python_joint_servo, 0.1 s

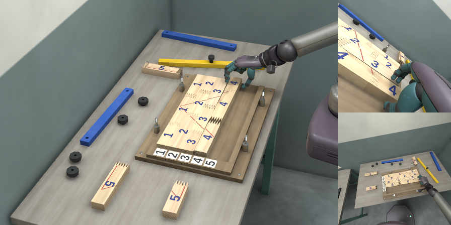R joints 88 83 57 98 12 3 -100, 532 -270 45, 33 6 -94, 93 16 34, 51, tips 15 14 124, 24 80 125, 6 80 125, -10 40 66, -21 39 60. Torso joints 785. Base. Camera -111 1334 1148, 41 -70 -59, -87 -49 -2
arm.servo_j([1.540, 1.441, 0.992, 1.709, 0.205, 0.056, -1.743])
arm.gripper.move(0.051)
arm.move_thumb(0.015, 0.014, 0.124)
arm.move_index(0.024, 0.080, 0.125)
arm.move_middle(0.006, 0.080, 0.125)
arm.move_ring(-0.010, 0.040, 0.066)
arm.move_little(-0.021, 0.039, 0.060)
torso.move(0.785)
base.move(0.000, 0.000, 0.000)

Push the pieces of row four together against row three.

arm.servo_j([1.499, 1.433, 0.961, 1.531, 0.205, 0.205, -1.717])
arm.gripper.move(0.052)
arm.move_index(0.024, 0.081, 0.125)
